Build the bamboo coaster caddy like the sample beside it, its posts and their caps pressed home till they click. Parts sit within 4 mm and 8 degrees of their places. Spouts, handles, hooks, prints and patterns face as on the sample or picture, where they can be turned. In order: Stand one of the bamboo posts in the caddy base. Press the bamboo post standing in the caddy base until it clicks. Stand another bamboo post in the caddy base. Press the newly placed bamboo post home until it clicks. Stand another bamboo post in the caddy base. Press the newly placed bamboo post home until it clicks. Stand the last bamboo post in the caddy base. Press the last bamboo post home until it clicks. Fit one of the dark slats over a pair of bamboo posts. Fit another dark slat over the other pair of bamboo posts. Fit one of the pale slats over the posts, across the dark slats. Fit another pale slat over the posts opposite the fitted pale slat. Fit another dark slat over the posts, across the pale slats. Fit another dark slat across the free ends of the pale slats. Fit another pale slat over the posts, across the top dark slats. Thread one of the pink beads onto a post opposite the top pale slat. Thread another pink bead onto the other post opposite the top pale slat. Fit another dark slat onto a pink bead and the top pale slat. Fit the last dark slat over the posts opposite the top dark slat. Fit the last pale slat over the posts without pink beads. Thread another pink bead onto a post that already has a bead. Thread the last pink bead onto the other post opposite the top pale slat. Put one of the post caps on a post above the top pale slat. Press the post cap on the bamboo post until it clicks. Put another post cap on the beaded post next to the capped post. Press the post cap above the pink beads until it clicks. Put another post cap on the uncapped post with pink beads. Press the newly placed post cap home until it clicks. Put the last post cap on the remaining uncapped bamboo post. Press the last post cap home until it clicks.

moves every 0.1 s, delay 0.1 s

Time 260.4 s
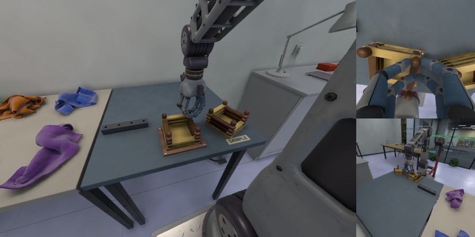C539 R510570346500600500589501545020t518483647i518518647m482507643r482491643e534466264 E480539

Rt500495499i500505499m500506500r500495500
Rt500495500i500506500m500511502r500491502
Ri500504500m500512503r500490503
Rt500499500i500501500
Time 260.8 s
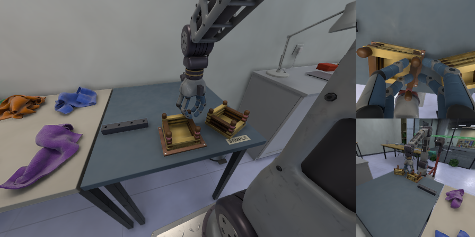C539 R510570346500600500589501545029t518478647i518523647m482516645r482484645e534466264 E480539

Ri500499500m500505502r500495502
Rm500503501
Rr500498500
hold
Rr500499500
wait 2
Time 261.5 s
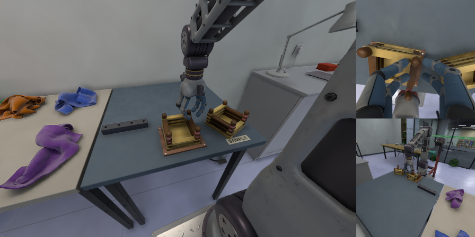C539 R510570346500600500589501545028t518478647i518522647m482521647r482479646e534466264 E480539

R500490500t500503500i500497500m500496500r500503500
R501481500t500505500i500495500m500494500r500505500
R501485500i500495500
R500494500t500505500i500495500m500494500r500505500
